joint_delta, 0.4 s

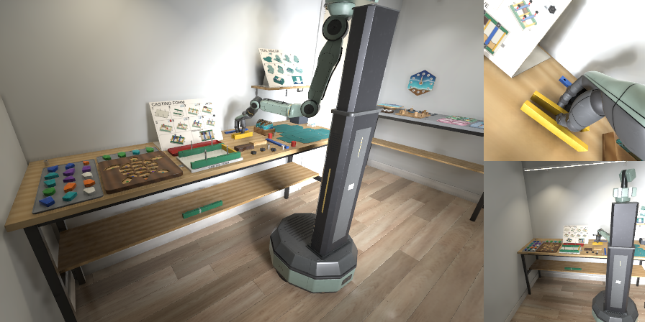R joints -31 5 92 -16 -60 25, 564 254 28, 5 1 -100, 99 16 5, 9, tips 20 40 149, 31 67 150, 8 68 149, -13 48 80. Torso joints 789. Base. Camera -779 1112 488, 77 -50 -39, -54 -84 1

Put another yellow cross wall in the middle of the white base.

R500500536508466484491t502520494i498493497m499490497r500500496 B500500500
